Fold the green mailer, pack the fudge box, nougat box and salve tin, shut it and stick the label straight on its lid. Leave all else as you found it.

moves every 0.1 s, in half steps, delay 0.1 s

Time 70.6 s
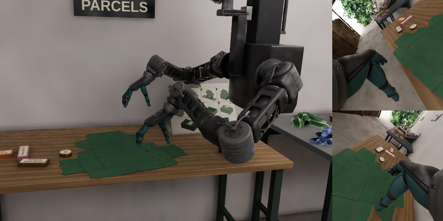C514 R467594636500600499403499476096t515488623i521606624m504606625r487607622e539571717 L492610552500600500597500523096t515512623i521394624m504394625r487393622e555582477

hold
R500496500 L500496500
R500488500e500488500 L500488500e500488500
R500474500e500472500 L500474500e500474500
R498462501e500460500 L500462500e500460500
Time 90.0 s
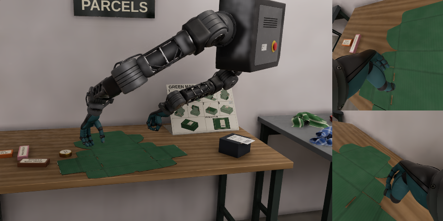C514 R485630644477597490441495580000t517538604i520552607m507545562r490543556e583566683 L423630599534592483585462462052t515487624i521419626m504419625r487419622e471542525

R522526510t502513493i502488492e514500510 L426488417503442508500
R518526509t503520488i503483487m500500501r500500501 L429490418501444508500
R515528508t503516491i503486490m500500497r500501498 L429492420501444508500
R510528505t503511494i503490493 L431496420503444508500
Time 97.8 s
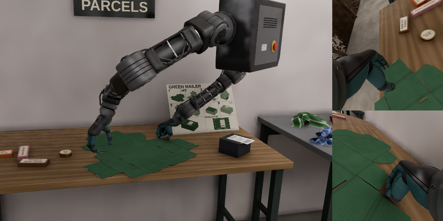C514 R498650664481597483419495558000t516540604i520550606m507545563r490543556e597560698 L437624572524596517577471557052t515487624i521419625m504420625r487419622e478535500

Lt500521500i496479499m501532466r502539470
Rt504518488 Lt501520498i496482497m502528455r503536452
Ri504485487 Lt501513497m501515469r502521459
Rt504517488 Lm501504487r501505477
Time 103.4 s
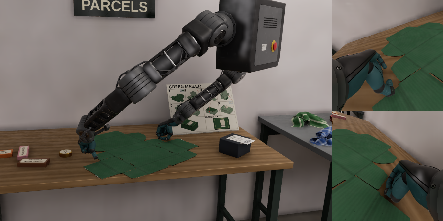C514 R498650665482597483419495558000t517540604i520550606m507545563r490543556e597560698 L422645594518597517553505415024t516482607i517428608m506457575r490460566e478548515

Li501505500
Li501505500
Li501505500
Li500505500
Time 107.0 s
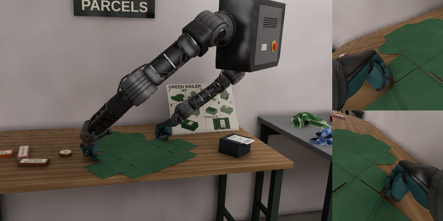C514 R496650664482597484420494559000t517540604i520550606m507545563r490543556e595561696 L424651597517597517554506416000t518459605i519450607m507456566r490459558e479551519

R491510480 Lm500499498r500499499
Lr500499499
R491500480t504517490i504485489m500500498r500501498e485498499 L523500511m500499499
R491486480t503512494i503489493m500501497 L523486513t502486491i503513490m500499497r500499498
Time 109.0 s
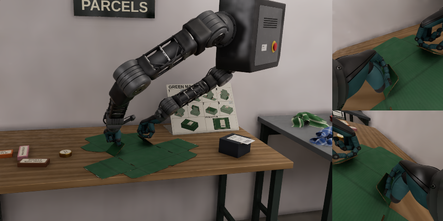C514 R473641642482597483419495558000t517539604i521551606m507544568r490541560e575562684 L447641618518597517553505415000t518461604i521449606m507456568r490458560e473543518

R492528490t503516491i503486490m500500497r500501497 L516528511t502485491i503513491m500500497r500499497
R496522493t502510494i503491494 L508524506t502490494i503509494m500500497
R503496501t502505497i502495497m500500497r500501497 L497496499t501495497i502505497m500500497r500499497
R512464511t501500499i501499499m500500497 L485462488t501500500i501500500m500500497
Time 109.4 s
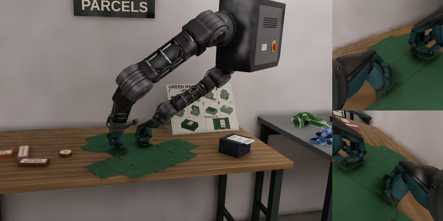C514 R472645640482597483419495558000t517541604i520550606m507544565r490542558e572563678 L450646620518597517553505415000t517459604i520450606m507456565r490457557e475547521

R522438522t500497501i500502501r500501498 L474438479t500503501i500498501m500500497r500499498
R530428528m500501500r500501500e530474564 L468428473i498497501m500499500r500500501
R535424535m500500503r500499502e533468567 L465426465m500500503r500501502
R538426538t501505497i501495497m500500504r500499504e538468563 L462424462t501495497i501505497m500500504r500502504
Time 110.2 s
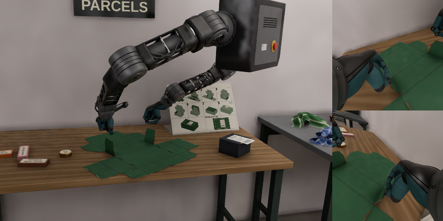C514 R482623649482597483419495558000t516540604i520550606m506544566r490542559e583555697 L440624610518597517553505415000t517459604i520450606m507456566r490458559e471531510

Rt502505497i502495497m500500497 Lt502495497i502505497m500500497
Rt501500499i501500499m500501497r500501498 Lt501500499i501501499m500499497r500499498
Rt501498501i500502501r500501498 Lt500503501i500498501m500499498
R498500501t500498501i497503501m500500501r500500501 L500500500m500500501r500500501
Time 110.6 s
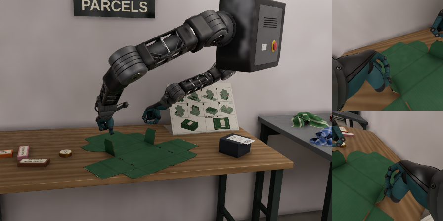C514 R482624649482597483419495558000t517540604i522550606m506545562r490543556e582555697 L440624610518597517553505415000t517460604i522450606m507455562r490457555e471531510

R496500501m500499504r500498503 Lm500501504r500501503
Rt501504497i501496497m500499505r500498504 Lt501495498i501505497m500501505r500501504
Rt502513492i503488491 Lt502486492i502512491
Rt503518488i503483487m500500501r500500501 Lt503481487i503517486m500500501r500500501
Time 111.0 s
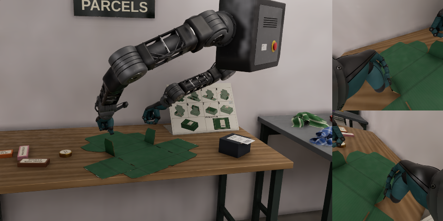C514 R481624649482597483419495558000t517540604i521551606m507544565r490542558e582555696 L440624610518597517553505415000t517461604i521450606m507456565r490458558e471531510

Rt502514491i502488491m500500499r500501499 Lt503485491i502513491m500500497r500499497
Rt503510499i501497503m500500503r500499501 Lt502490494i502509494r500499497
Rt500490516i498516518m499502528r500493514 Lt502495497i502505497
Rt497463522i499544521m497530555r499509548 Lt501500500i501500500m500499497r500499498
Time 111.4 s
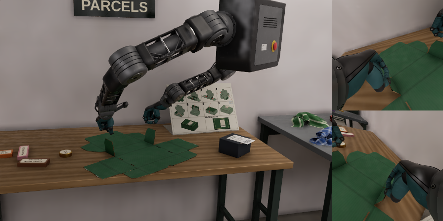C514 R481624649482597483419495558000t517541606i520551608m507544568r490541559e582555696 L440624610518597517553505415000t516459604i520450606m507456563r490457556e471531510

Rt497448515i500553512m497555553r497548561 Lt501503501i500498501m500499498
Rt498456504i503538500m499554531r498566546 Li497497501m500500501r500501501
Ri503518495 Lt500502500m500501504r500502503
Rt501491498i502506498m500516500r500528500 Lt500499500i499500500m500501505r500502504
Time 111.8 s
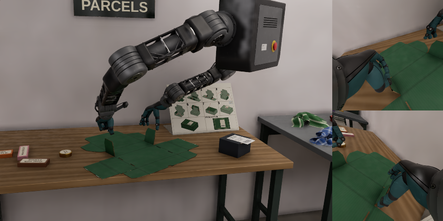C514 R481624649482597483419495558092t514492624i520603625m504595626r488589623e582555696 L440624610518597517553505415000t517462605i520448607m507455562r490457556e471531510

Ri501503499m500509499r500512499 Li500502500m500500504r500501503
Ri500502499r500506499 Lt500497500i500504499m500500503r500500502
R499500498499496498500t500508502i500491502m500491500r500492499 L508500497501504502500t501489495i502510494
R496496489504482492500t500512501i500489501m500487500r500488500 L532500487500516506500t502483490i503515489m500500499r500500499
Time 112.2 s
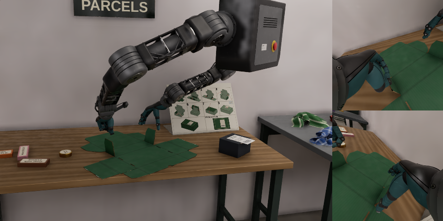C514 R481624649482597483419495558096t515487623i521606624m504606625r488606622e582555696 L440624610518597517553505415000t517461605i520449607m507456567r490458559e471531510

R493494479506470487500t500514501i500485501m500487500r500489500 L553500476500528513500t502488493i503511492m500500497r500499497
R491492472506464487500t500513500i500489500m500488500r500488500 L562498471501534515500t502493496i502507495
R489492472506462487500t500513500i500488500m500488500r500489500e462468506 L564498470501534515500t501498499i501502499m500500497r500499497
R489492474508462485500t500505500i500499500m500497500r500493500 L567498474501534515500t501500500i501500500m500500497r500499498
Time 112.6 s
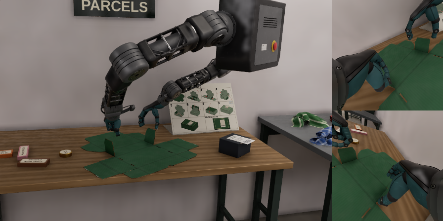C514 R480623645493599485408499540070t515503624i521589626m504588625r488590622e578552697 L450624605512598514535509407000t517460605i519449607m507456565r490457557e473529505

R489490474508464485500t500513500i500493500m500497500r500494500 L567500474501534515500m500499500r500500501
R491490472508464485500t500504500m500496500r500495500 L566500472501534515500m500500502r500501503
R491492473508462487500t500504500i500496500m500495500 L566500470499534515500i500501499m500500504e506478481
R491492473506462487500t500505500i500497500m500498500 L565498472499534517500r500501503
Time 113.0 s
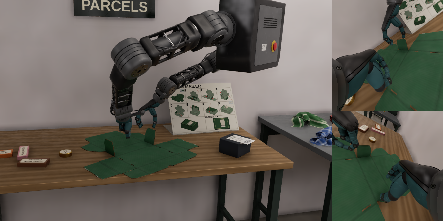C514 R479621639507599491401508514053t515514624i521581626m504582625r488582622e570546697 L463624599504599513510512401000t518461605i520448608m507456565r490458558e475525499

R491494473506464485500t501520497i500490499m500495499 L563498475501534516500
R491494472508464485500t500499500i500499500m500499500 L566500472501534515500m500500501
R490492470508464487500 L566498472500534513500
R491492472508464487500 L566498472499534515500i500502499
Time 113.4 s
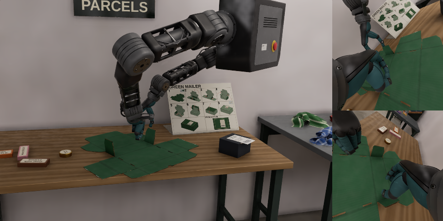C514 R478620634518598500402518488041t516522624i521577625m504579625r488581622e562540694 L476623593496599513484512402000t518461605i520449607m507456567r490458560e477521495

R492492471506462485500m500501500 L566500472499534515500t500499499
R492494471506462485500e462478468 L568502469501534515500
R492496471508464485500 L569506467501534515500t500498500
R493500473508464487500 L573514461499534515500
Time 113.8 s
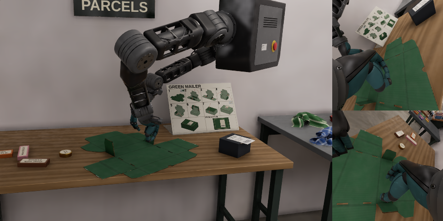C514 R476618628526596511411528464051t515513624i521580626m504580625r488581622e554536688 L490623587488598515460509409000t517461605i520449607m507456567r490458560e479519492

R492506471508462487500e475512451 L574526456498530513500
R495518472508462487500e482532441 L569542454501520508500
R495532472506466487500e490544432 L556558454501512504500
R497556478505474490500e497550427 L541568463
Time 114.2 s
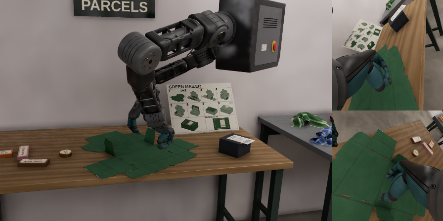C514 R475620623530592524427539445052t515513624i521580626m504580625r488581622e548538677 L504630578483597518443505418000t517461606i520449607m507456567r490458560e482520489

R498576488504482492500e499544427 L524570477
R501584496503490497500 L511566490
R499574498 L503554497
R500552500 L500532500
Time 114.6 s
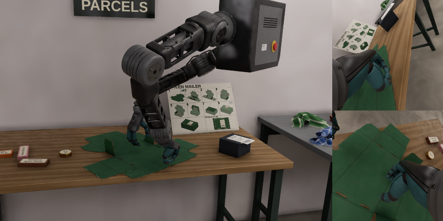C514 R475635621532590530435544438052t515513624i521580626m504580625r488581622e548546662 L508644574483597519442505419000t517461606i520449607m507456567r490458560e485529490

R500528500
R498516501
R500516500 L498500501t500499499
R501518502
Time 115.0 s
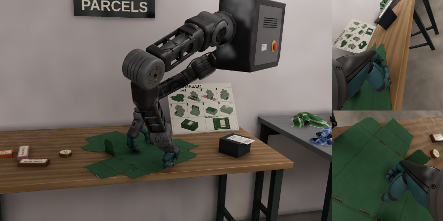C514 R474641621531590530435543438051t515513624i521578625m504580625r488581622e548549656 L508646574483597519442505418000t517461606i520449607m507456567r490458560e485531491

R504524505i500504500
R506528506m500503501
R509530510i499510501m500506502
Ri499513502m500509503r499504501
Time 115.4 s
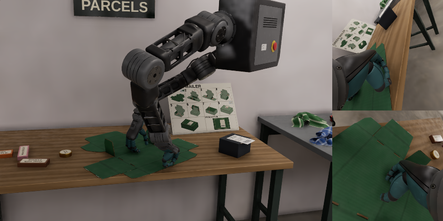C514 R473643619530591529434541437043t515513624i521570623m504573623r488577621e548549653 L508646574483597518442505418000t517461605i520449607m507456567r490458560e485531491

Ri499517502m499512503r499506501
Ri499520502m499515504r499508501
Ri499522502m499517504r499509501
Ri499524502m499518504r499510501
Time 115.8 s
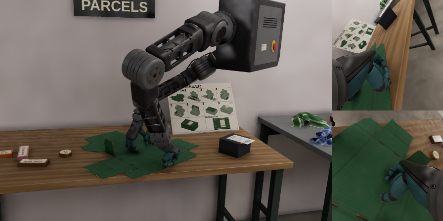C514 R473643619529591528434541437042t515513624i521570623m504572623r488576621e548549653 L508646574483597519442505418000t517461605i520449607m507456567r490458560e485532491

Ri499526502m499520504
Ri499528501m499521504r499510501 L503498497
Ri498529501m499522504r500510501
Ri498530500m499523503
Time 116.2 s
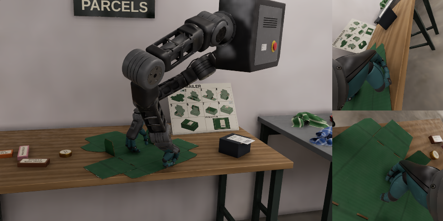C514 R473642619529591528434541436044t515513624i521571624m504574624r487579621e548549654 L508646574483597519442505418000t517461605i520449607m507456567r490458560e485531491

Ri498531499m499524503r500510501
Ri498532498m499525502
Ri498533498m499526502
Ri498534498m499527502r500509502
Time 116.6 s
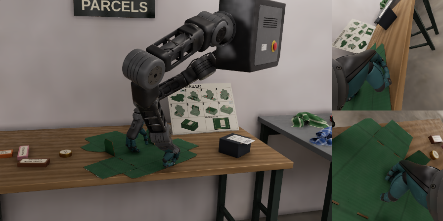C514 R473642620529591528434541436046t515513624i521573624m504575624r487581621e548549654 L508646574483597519442505418000t517461605i520449607m507456567r490458560e485531491

Ri498534497m499528502
Ri497535497m499528502 L499506498
Ri497535497m499528502 L501514497
Ri497535496m499529502r499508501 L501518497
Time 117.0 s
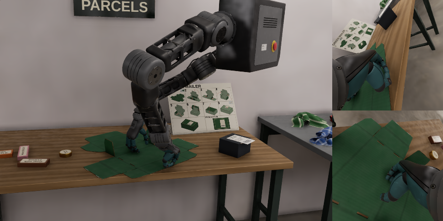C514 R473642620529591528434540436048t515513624i521575625m504577624r488581622e548549655 L508647574483597519442505418000t517461605i520449607m507456567r490458560e485532491

Ri498536496 L501516497
Rm499529501 L499514496498500501500
Ri498536495m498530501r498508500 L499512498
Ri498536495 L499510496
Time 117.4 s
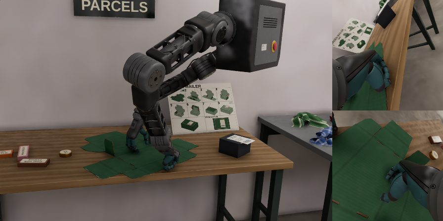C514 R473642620529591528435540436049t515513624i521576625m504578625r488581622e548549655 L509650575483597518442505418000t517461605i520450606m507456567r490458560e485534492

Ri498536495 L497510497t501492497i500506498m500500501r500500501
Rm498530501 L492510501t502485492i502512493
Rr499506500 L487508506t504479487i504517488m500500498r500500498
L482508510t504479488m500500497
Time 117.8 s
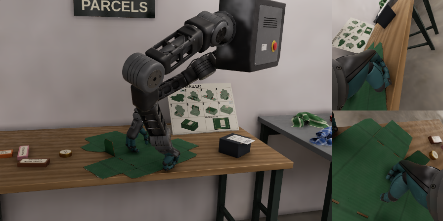C514 R473642620529592528434540436049t515513624i520577624m504578624r487582622e548549655 L508650575483597518442505418000t517460605i520450606m507456568r490458561e485534493

Ri499535496 L482510510
Rm498531501 L480510511m500500497r500499498
Rm497531501r499505501 L480510511m500499498r500499498
Ri500536496r500504501 L476510516
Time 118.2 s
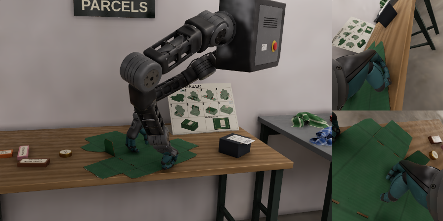C514 R473642620529592528434540436049t515513624i520577624m504578624r487583622e548549655 L507650577484597518442506419000t517460605i520450606m507456564r490458558e482534495

Rm497531500 L473510520r500499499
Rr500503501 Lm500500499
Ri501535496m498531500 L476508516
Rm499529500r501500500
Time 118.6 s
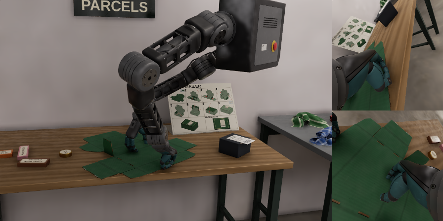C514 R472642620528592528434540437051t515513624i519578624m503581624r486585622e548549655 L506650577484597518442505419000t518460605i520450606m507455563r490457556e481534497

Ri502534495
Ri503534496m499528501r501499500
Rm499527501r501498500 L482504515
Ri504533496 L482498515
Rm500526501r500497499 L482490515
Ri505533496 L482484515
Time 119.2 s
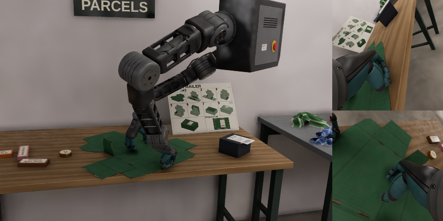C514 R472642621528592528433540437052t515513624i520579624m504581624r488583622e548549656 L506650577484597517442505419000t518460605i520450606m507455563r490457556e481534496

L482480515t503480487i504517487
Ri505532496m499525502 L482478516
Rm499524502 L484476516
L482476516
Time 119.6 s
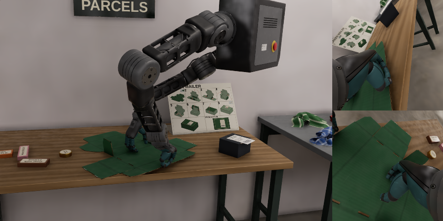C514 R472641621528592528433540437052t515513624i521579624m504582624r488581621e548549655 L505647578483597517442504418000t519460605i520450606m507455562r490457556e481532495

Rm499523502 L482476516
Ri505531497m498523502 L481476519
Rm498522502 L478472522
L473464526
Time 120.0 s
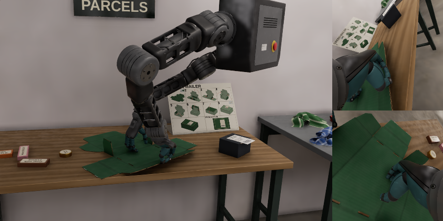C514 R472642621528592528433540437052t515513624i521579624m505582624r488581621e548549655 L504643579483597517442504418000t519460605i520450606m507455562r490457556e480529495

Rm498521503 L467462534
Ri505530497 L461464540
Rm498520503 L458470545
Rm497521503 L455480549
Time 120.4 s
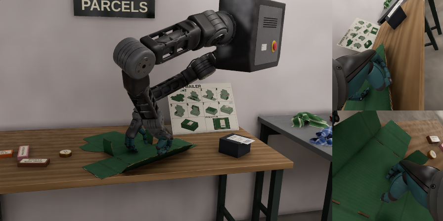C514 R472642621528592528433540437051t515513624i521578624m505581624r488581621e548549655 L500635583483597518442505418000t519460605i520450606m507455562r490457556e477523496

Rm497521503 L457496548500500500500
Rm497521503 L458510545
Rm497521503 L463524540
L467536534
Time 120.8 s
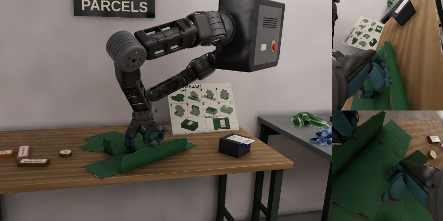C514 R472642621528592528434540437051t515513624i521578624m505580625r488581621e548549655 L491630592483597519442505419000t519460605i520450606m507455562r490457556e470520504

Rm496521503 L475544527
Rm496520503 L475540525500500500500
Rm496520503 L477530525
L480530521
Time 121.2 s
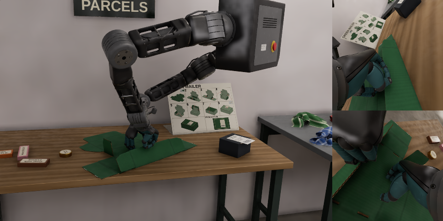C514 R472642621528592528434540437051t515513624i521578624m505580625r488581621e548549655 L485636599483597518442505419000t519459606i520450607m507455562r490457556e463519519

L484526516
Rm496520503 L485526513
L489524512
Ri504530497 L490520509
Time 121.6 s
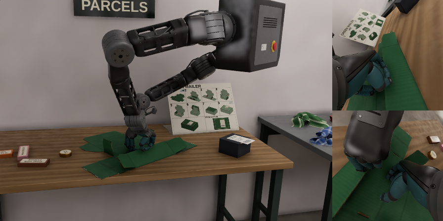C514 R472642620528592528434540437051t515513624i521578624m504580625r488581621e548549655 L482640602484597518442506419000t519460605i520451606m507455562r490457556e461520527

L496512501
L504498492
L512488485
Rm497521503 L520478479
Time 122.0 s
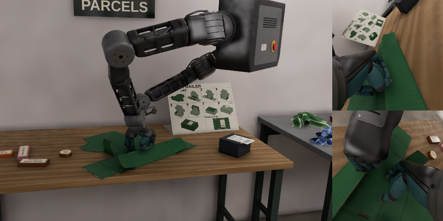C514 R472642620528592528434540437051t515513624i521578624m503579625r488581621e548549655 L482640602483597519442506419000t519460605i520450606m507455562r490457556e461520525

L528474470
Ri504529498m498521503 L535476465
L536480463
L538482462
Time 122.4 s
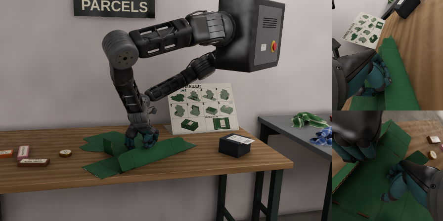C514 R472642620528592528434540436051t515513624i521578624m504579625r488581621e548549655 L486635597483597518442505419000t519459606i519450607m507455562r490457556e465520513

Rm498522502 L546480453
L557476443t502481486i504517487r500500499
Ri503528497 L546454453t501486490i503513491m500499498r500499498
L524428477t500491493i502508494m500499497
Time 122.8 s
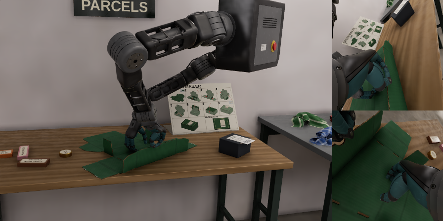C514 R472641620528592528434540436051t515513624i522579625m504580625r488581621e548549655 L495630588483597518442505419000t519459606i519450607m507455562r490457556e474520499

L505434496t499496496i501504497r500499498
Ri502528498 L506470498t499501499i501499500m500499498r499499498
Lt499502499i500498500m500500502r500501501
Lm499501505r500502503
